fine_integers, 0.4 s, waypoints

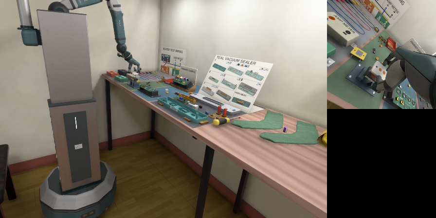R 82 -508 101, 0 0 -100, 2 -100 0, 22, tips 17 20 107, 17 72 108, 6 43 68. Base. Camera -1398 152 428, 78 -51 -36, -53 -85 6
8158,-50794,10109,31388,291,-62,2245,1651,2032,10675,1659,7209,10770,629,4345,6751,0,0,0

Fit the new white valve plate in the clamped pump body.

8142,-50827,9285,31392,287,-68,1931,1634,2160,10576,1682,7022,10666,626,4346,6740,-2,0,1
